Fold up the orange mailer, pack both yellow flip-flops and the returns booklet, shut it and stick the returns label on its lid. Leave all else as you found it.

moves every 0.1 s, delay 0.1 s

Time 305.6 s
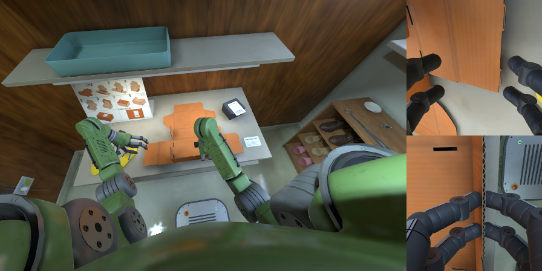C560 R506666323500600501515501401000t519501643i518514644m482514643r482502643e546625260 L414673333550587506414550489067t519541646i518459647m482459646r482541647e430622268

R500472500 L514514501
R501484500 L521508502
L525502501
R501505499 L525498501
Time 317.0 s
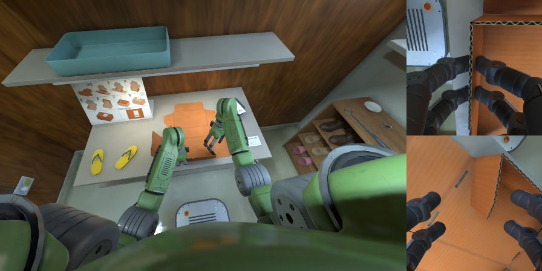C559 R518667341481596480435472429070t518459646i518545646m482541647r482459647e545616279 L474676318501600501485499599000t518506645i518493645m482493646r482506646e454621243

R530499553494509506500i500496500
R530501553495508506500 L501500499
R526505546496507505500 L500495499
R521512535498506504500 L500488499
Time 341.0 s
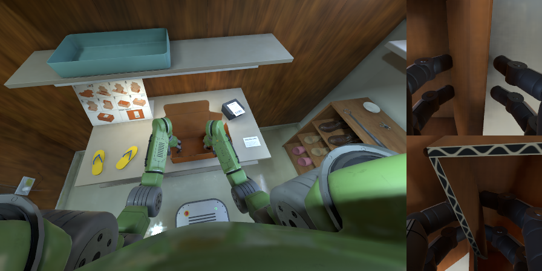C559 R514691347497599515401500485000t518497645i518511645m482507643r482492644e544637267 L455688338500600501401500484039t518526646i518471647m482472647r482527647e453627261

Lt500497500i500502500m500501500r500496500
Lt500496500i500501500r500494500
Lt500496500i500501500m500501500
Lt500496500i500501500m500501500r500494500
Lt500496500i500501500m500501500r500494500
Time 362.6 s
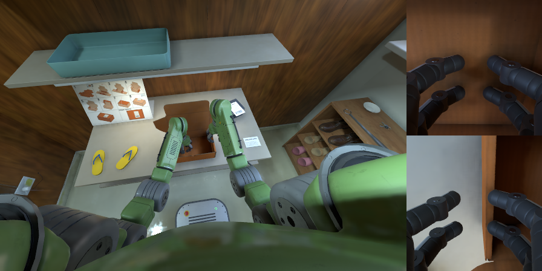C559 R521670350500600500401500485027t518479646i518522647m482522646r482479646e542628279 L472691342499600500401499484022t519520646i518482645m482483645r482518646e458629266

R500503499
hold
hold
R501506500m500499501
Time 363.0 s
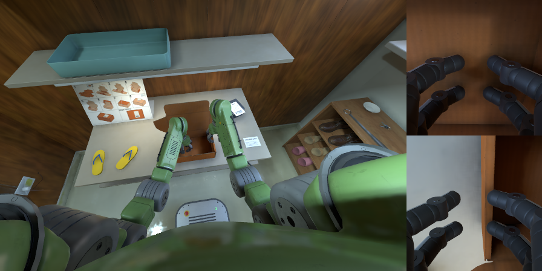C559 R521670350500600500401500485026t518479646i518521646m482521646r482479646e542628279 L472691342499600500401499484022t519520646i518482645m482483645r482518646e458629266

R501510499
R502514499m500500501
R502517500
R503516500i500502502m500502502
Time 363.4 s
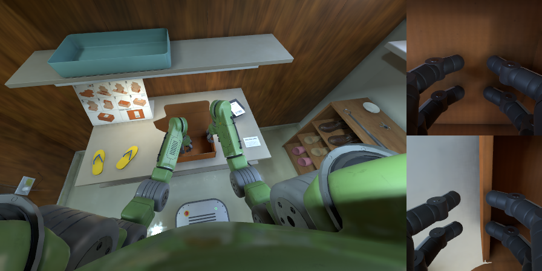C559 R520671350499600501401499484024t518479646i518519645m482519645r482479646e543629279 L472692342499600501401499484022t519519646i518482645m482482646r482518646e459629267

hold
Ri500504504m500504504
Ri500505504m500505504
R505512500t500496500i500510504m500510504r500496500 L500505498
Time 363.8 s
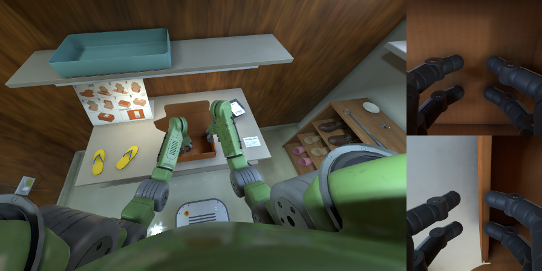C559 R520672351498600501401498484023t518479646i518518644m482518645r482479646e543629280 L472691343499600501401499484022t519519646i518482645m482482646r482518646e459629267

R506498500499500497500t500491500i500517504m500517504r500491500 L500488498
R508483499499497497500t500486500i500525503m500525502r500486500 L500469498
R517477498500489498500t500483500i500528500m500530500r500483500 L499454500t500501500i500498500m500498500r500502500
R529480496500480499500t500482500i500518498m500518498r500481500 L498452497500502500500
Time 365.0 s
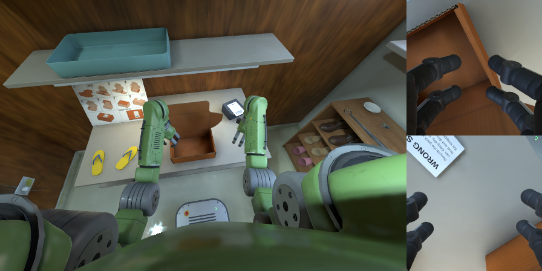C560 R559667351500600499454499411094t518445647i518555647m482555647r482445647e552621275 L456658335501600500407500537027t519521647i518479646m482479646r482521646e454616261

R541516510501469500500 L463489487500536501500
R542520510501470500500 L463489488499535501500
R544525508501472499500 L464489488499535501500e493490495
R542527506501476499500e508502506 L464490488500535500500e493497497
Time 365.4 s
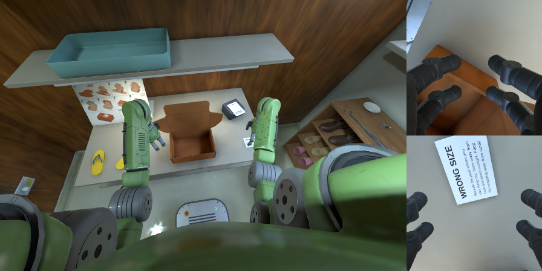C560 R577675355499600499498499400094t518445647i518555647m482555647r482445647e557620281 L441654331500600500438500579027t519521647i518479646m482479646r482521646e450610257

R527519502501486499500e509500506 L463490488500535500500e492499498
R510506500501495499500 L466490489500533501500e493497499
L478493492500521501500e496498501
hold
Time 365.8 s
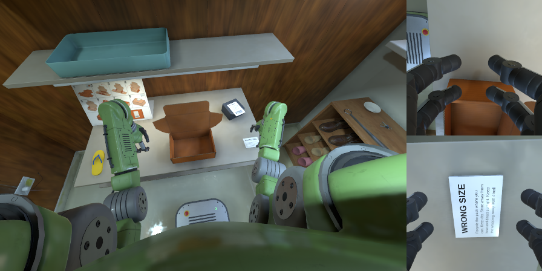C560 R587681356500600500516500401094t518445647i518555647m482555647r482445647e561620283 L426650326500600501482500598027t519521647i518479646m482479646r482521646e447609255

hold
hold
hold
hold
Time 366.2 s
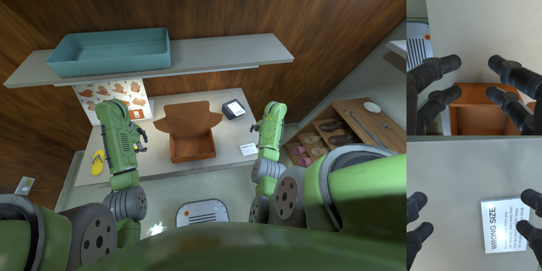C560 R587681356500600500516500401094t518445647i518555647m482555647r482445647e561620283 L425649326500600500484500599027t519521647i518479646m482479646r482521647e447609255

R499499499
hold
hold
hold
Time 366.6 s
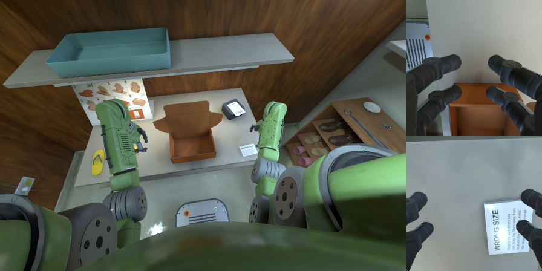C560 R587681357500600500516500401094t518445647i518555647m482555647r482445647e561620283 L425649326500600500484500599027t519521647i518479646m482479646r482521646e447609255

R488499485500497500500e493510485
R476499470500495500500
R472501464500494500500
R475502468500495500500
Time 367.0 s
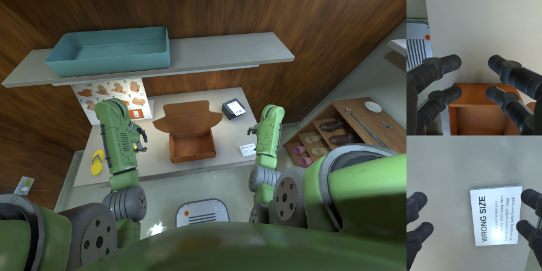C560 R580680349500600501520501402094t518445647i518555647m482555647r482445647e558623276 L425648326500600500484500599027t519521647i518479646m482479646r482521647e447608255

R483510479
R492518490499498501500
R498522497
R500521499
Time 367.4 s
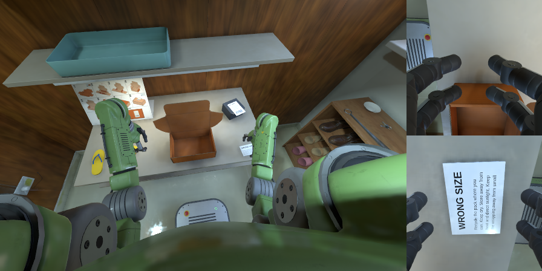C560 R575687342500600500525500403094t518445647i518555647m482555647r482445647e555626267 L426649326500600500484500599027t519521647i518479646m482479646r482521647e447608256

R500513499
hold
hold
hold
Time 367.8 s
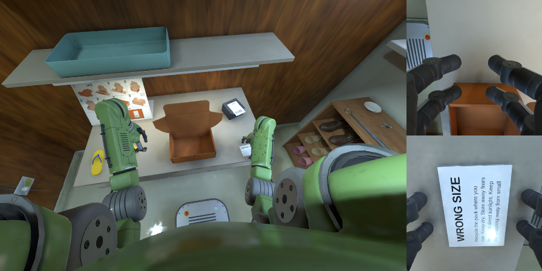C560 R574690341500600500525500403094t518445647i518555647m482555647r482445647e554627267 L425649326500600500484500599027t519521647i518479646m482479646r482521647e447608255

Rt500506500i500498500m500497500r500503500
R500500500t500508500i500496500m500495500r500505500
Ri500496500
Rt500502500i500496500m500495500r500505500
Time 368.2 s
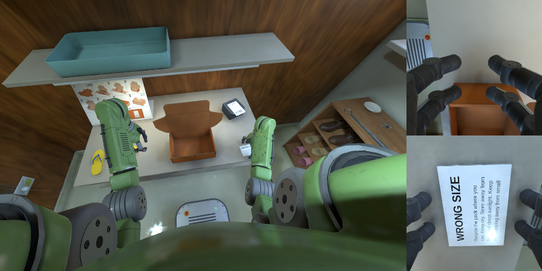C560 R574690342500600500525500403086t518451647i518553647m482552647r482448647e554627267 L425649326500600500484500599027t519521647i518479646m482479646r482521646e447608255

Ri500496500m500495500r500505500
Ri500495500m500495500r500505500
Rt500501500i500495500m500495500r500505500
Rt500503500i500495500m500495500r500505500
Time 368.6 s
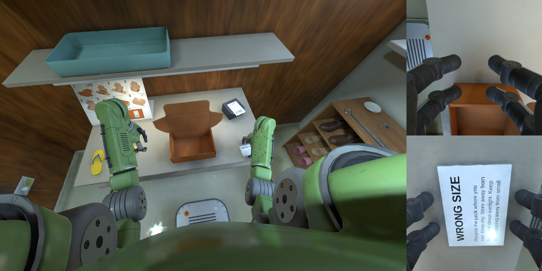C560 R574690342500600500525500403080t518452647i518547647m482546647r482454647e554627267 L425648326500600500484500599027t519521647i518479646m482479646r482521646e447608255

Ri500495500m500495500r500505500
Rt500503500i500495500m500495500r500505500
Rt500503500i500495500m500495500r500505500
Rt500504500i500495500m500495500r500505500
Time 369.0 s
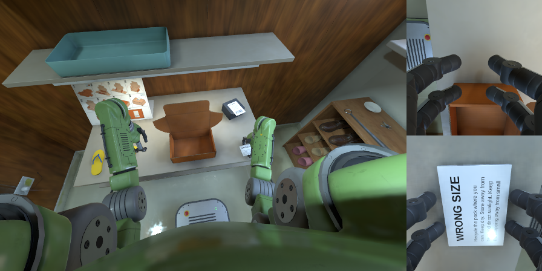C560 R574690342500600500525500403072t518455647i518542647m482541647r482459647e554627267 L425649326500600500484500599027t519521647i518479646m482479646r482521646e447608255

Rt500505500i500495500m500495500r500505500
Rt500505500i500495500m500501500r500499500
Rt500505500i500501500m500501500r500499500
Rt500505500i500501500
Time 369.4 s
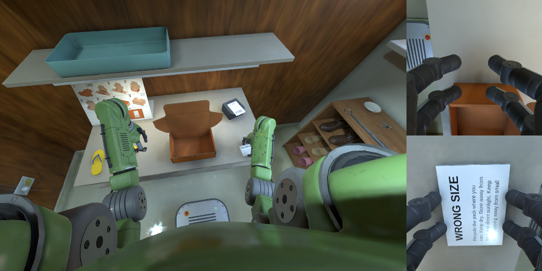C560 R574690342500600500525500403063t518461647i518540647m482540647r482460647e555627267 L425649326500600500484500599027t519521647i518479646m482479646r482521646e447608255

Rt500502500i500496500m500495500r500505500
Rt500505499i500488498m500489499r500510499
hold
Rt500506499i500489499m500490499r500510499
Rt500506500i500490499m500490499r500510499
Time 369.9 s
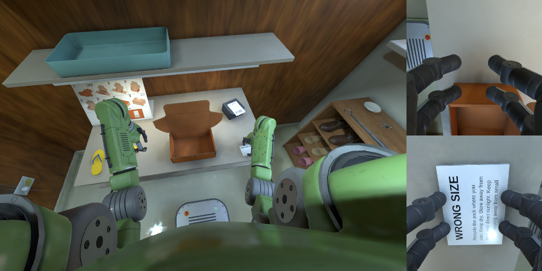C560 R575690342500600500525500403053t518466646i518534646m482534646r482465646e555627267 L426649326500600500484500599027t519521647i518479646m482479646r482521647e447608255

Rt500506499i500489498m500489498r500512498
Rt500506499i500488498m500488498r500513498
Ri500487498m500487498r500514498
R500500499t500506499
R500498499
R500493499
R499486500r500515497
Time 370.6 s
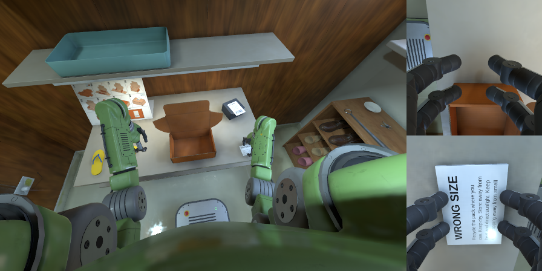C560 R574689342500600500525500403051t518467646i518534646m482534647r482464647e554627267 L425649326500600500484500599027t519521647i518479646m482479646r482521646e447608255

R491472499500501500500
R481459500
R467457500500502500500
R456462501500502500500
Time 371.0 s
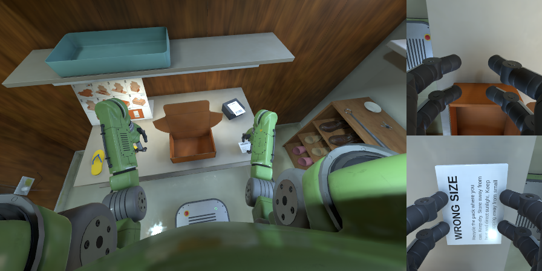C560 R569676342500600501524501403051t518467646i518534646m482534647r482464647e554624266 L425648326500600500484500599027t519521647i518479646m482479646r482521647e447608255

R449471501500502500500
R445479501499503500500
R442486501499503501500
R440490501500502501500
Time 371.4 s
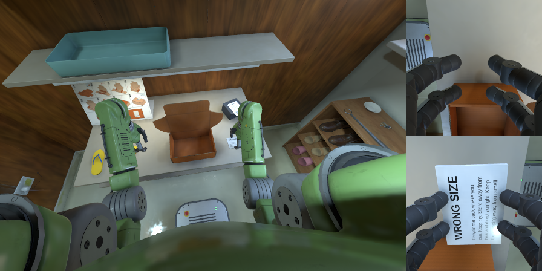C560 R544665342501600501519500402051t518467646i518534646m482534647r482464647e549620267 L426649326500600500484500599027t519521647i518479646m482479646r482521647e447608255

R439494501500502501500
R439495501500502501500
R439496501500502501500
R439498501
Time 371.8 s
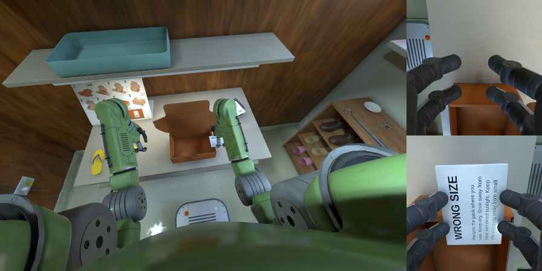C560 R522663343501600501517500401051t518467646i518534646m482534647r482464647e545620271 L426649326500600500484500599027t519521647i518479646m482479646r482521647e447608255

R439498501
R441500500500501501500
R449506500
R458514500
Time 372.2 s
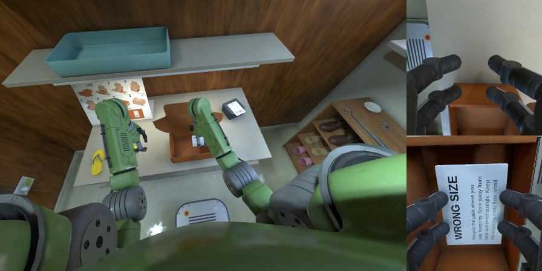C560 R495664343502600500516500401051t518467646i518534646m482533647r482464647e533619279 L426649326500600500484500599027t519521647i518479646m482479646r482521646e447608255

R472525500
R484534500
R494540499
R499541499
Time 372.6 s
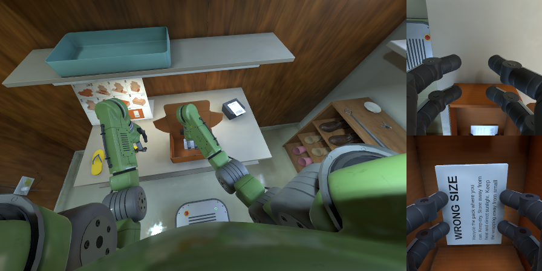C560 R486675343502600500516499401051t518467646i518534646m482533647r482464647e530623281 L426649326500600500484500599027t519521647i518479646m482479646r482521647e448608255

R501535499
R501525500
R501514499
hold
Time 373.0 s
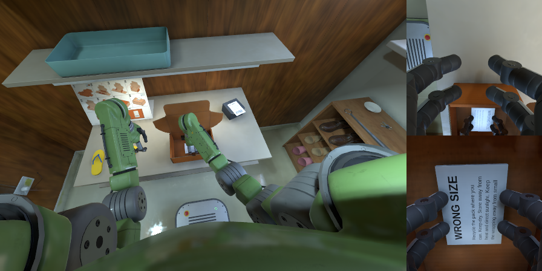C560 R486688343501600500516500401051t518467646i518534646m482533647r482464647e530627280 L426649326500600500484500599027t519521647i518479646m482479646r482521646e447608255

hold
L482510498500488500500t500503500i500497500m500497500r500503500
Rt500503499i500493498m500493498r500510498 L463522498500475500500t500509500i500491500m500491500r500509500
Rt500496500i500502500m500502500r500500499 L455527497500470500500t500514500i500486500m500486500r500514500
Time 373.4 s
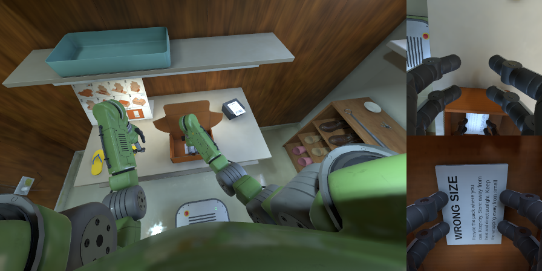C560 R486689343500600500516500401051t518467646i518534646m482534647r482464647e530628280 L418653326500600500467500594032t519524647i518476646m482476646r482524647e445612257

Rt500491500i500509500m500509500r500494500 L456526497500469500500t500517500i500483500m500483500r500517500
Rt500490500i500510500m500510500r500492500 L458525497500469500500t500517500i500481500m500482500r500518500
Rm500511500 L459524497501470501500t500518500i500481500m500481500r500519500
Rm500505500r500497500 L461526497501472502500i500486500m500486500r500514500
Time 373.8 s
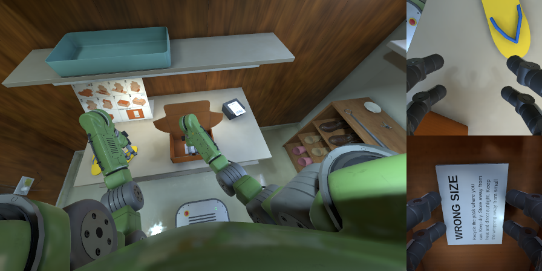C560 R486689343501600500516500401069t518458646i518542646m482542647r482458647e531628280 L400664324501600500430501571074t519545647i518455647m482456647r482544647e439618260

R501496499i500501500m500501500 L464530497500474501500
R501479499 L467535497500479501500
R501460500 L471537498501484501500
R504451500 L483524498501490501500
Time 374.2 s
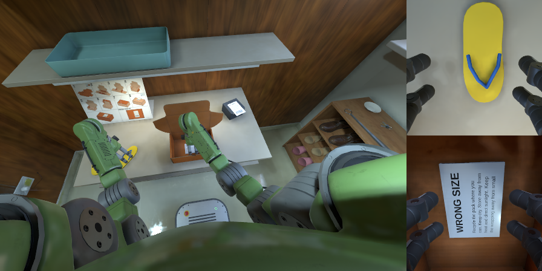C560 R486683343500600501516501401071t518457646i518543646m482544647r482457646e531627280 L387677323501600499412501548089t519552647i518448646m482448647r482552647e434622263

R508452499
R520458499
R532465500499500500500 L502499499
R546474501
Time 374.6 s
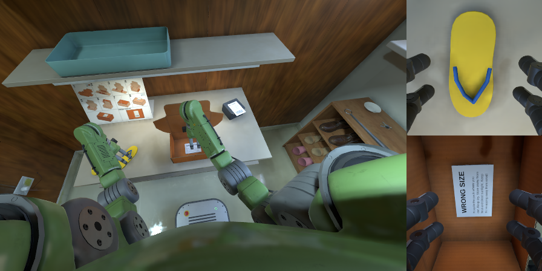C560 R492664343500600501516501401071t518457646i518543646m482544647r482457646e532621280 L384681323501600500409501542089t519552647i518448646m482448647r482552647e432624263

R556480502
R562484502
R564486502
R565486501
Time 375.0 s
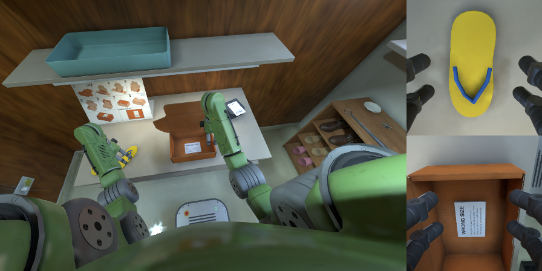C560 R515656345499600501516501401071t518457646i518543646m482544647r482457646e540617276 L383681323500600500409500542089t519552647i518448646m482448647r482552647e432624263

R565486501
R566486501e516480494 Le500501501
R561487501
R539491500
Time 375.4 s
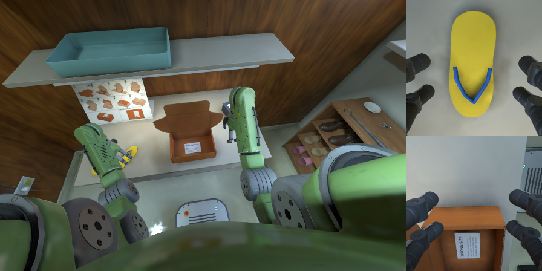C560 R542651346499600500516501401071t518457646i518543646m482544647r482457646e548612272 L383682323500600500409500542089t519552647i518448646m482448647r482552647e431626263

R516497500
hold
hold
L503509504e500508503
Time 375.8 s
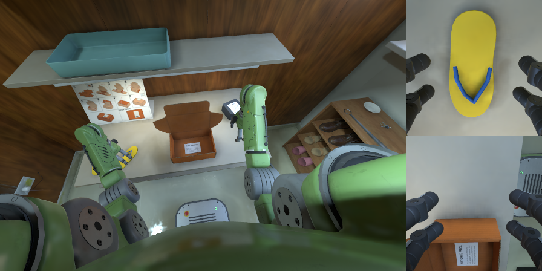C560 R548649346500600500516500401071t518457646i518543646m482544647r482457646e550610272 L383682323500600500409500542089t519552647i518448646m482448647r482552647e431626263

L506518508
L506522507
L503520504
L502514500
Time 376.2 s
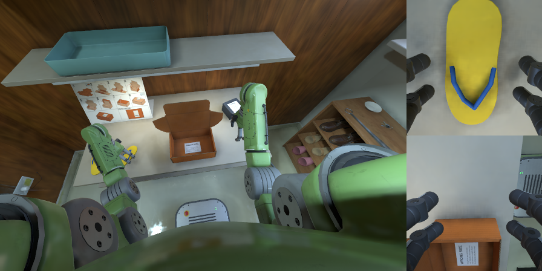C560 R548648346500600500516500401071t518457646i518543646m482544647r482457646e550608272 L385688326500600500409500542089t519552647i518448646m482448647r482552647e431627265

hold
hold
hold
Lt500495500i500503500m500503500r500497500
Lt500493500i500506500m500505500r500495500
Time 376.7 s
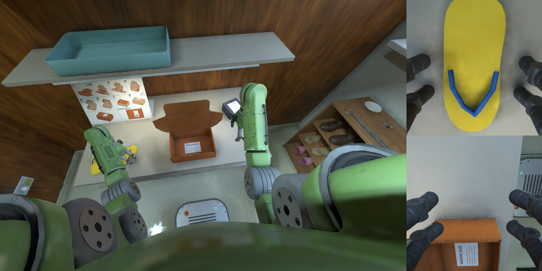C560 R548648346500600500516500401071t518457646i518543646m482544647r482457646e550608273 L385690327500600500409500542088t519552647i518448646m482448646r482553647e432628265

hold
Lt500498500i500506500m500506500r500495500
Li500506500m500506500r500494500
Li500506500
Lt500499500i500506501m500506501r500494501
Lt500498500i500506501m500506501r500494501
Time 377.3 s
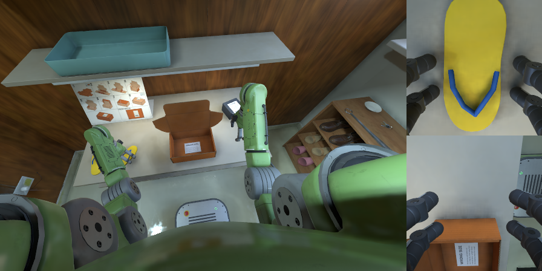C560 R548648346500600500516500401071t518457646i518543646m482544647r482457646e550608273 L385690327500600500409500542076t519546647i518455646m482455646r482548646e432628265

Lt500497499m500505500r500494500
Lt500497500i500505500m500505500
Lt500495500i500505500m500505500r500495500
Lt500495500m500505500r500495500
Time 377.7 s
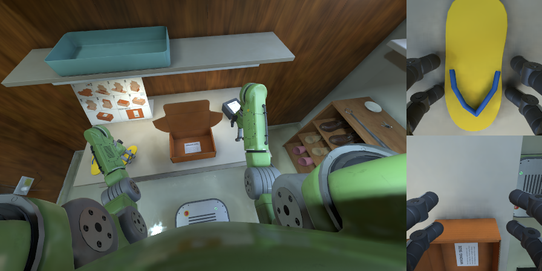C560 R548648346500600500516500401071t518457646i518543646m482544647r482457646e550608273 L385690327500600500409500542070t519543646i518458647m482459647r482543646e431628265

Lt500495500i500505500m500505500r500495500
Lt500495500i500505500m500505500r500495500
Lt500495500i500505500m500501500r500499500
Lt499500500i500505500
Lt500501500i500505500
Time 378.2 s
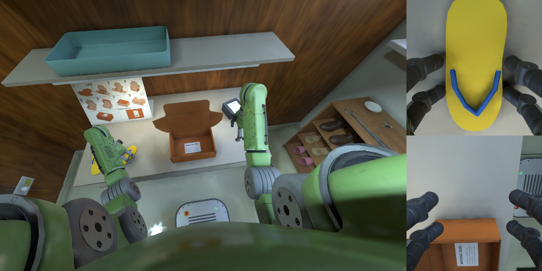C560 R548648346500600500516500401071t518457646i518543646m482544647r482457646e550608273 L385690327500600500409500542059t519537647i518462647m482461647r482540646e431628265

Li500505500
Li500505500
Li500505500
hold
Li500505500
Lt500496500m500505500r500495500
Lt500493499i500510498m500511498r500489499
Lt500492499i500511498r500488499
Li500511498m500511498
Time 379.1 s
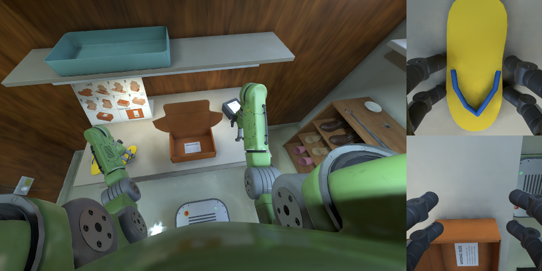C560 R548648346500600500516500401071t518457646i518543646m482544647r482457646e550608273 L385690327500600500409500542056t519537647i518465647m482462647r482539646e431628265

Lm500509499
hold
Li500508499
hold
L501499498
L500496498
L500489499
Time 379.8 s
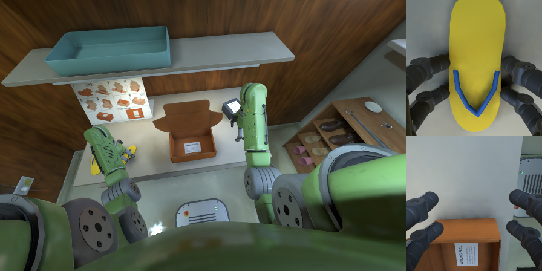C560 R548648346500600500516500401071t518457646i518543646m482544647r482457646e550608273 L385690326500600500409500542051t519535646i518468646m482466646r482537646e432628265

L503481500500501500500
L516471501500507500500
L531463503500514500500
L545464506500521500500
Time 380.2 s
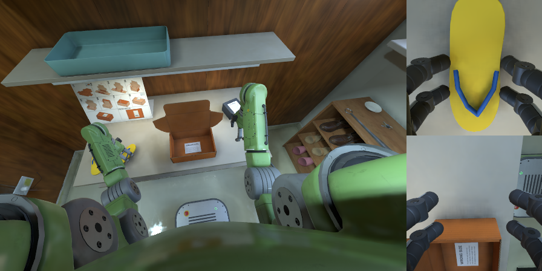C560 R548648346500600500516500401071t518457646i518543646m482544647r482457646e550608272 L388683327500600500411500546050t519534646i518469646m482466646r482536646e433626264

L555469507500525500500
L560476505499526500500
L563481503499526499500
L564485502500525499500
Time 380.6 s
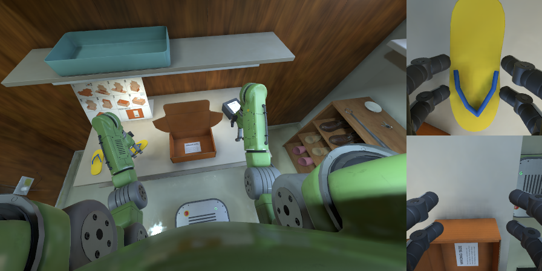C560 R548648346500600500516500401071t518457646i518543646m482544647r482457646e550608273 L409670329499600501431499573050t519534646i518469646m482466646r482536646e441624261

L564487502500524499500
L564488503499521499500
L564490505499519499500
L564493508500516499500
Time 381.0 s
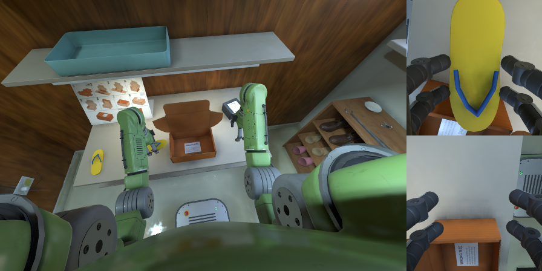C560 R548648346500600500516500401071t518457646i518543646m482544647r482457646e550608273 L436664331499600500460499591050t519534646i518469646m482466646r482536646e449621258

L564494511500513499500
L564496514500509499500
L563499516500506499500
L558503516500505498500
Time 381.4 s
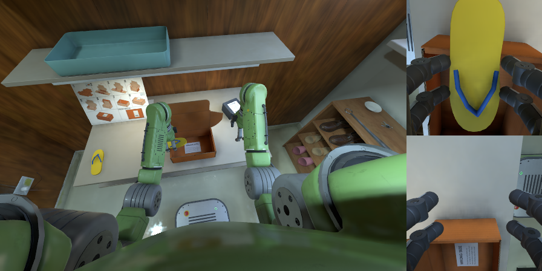C560 R548648346500600500516500401071t518457646i518543646m482544647r482457646e550608273 L462662336499600500478500597050t519534646i518469646m482466646r482536646e455620262

L550509514500504498500i500506499
L536521509501503499500
L523532505
L511540502
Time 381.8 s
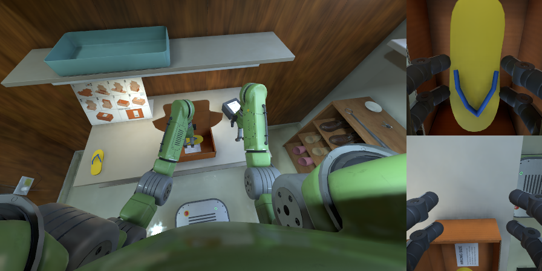C560 R548648346500600500516500401071t518457646i518543646m482544647r482457646e550608272 L483666342499600499484500599050t519534646i518469646m482466646r482536646e462621270

L503543500
L500538499
L499529499
L499515499
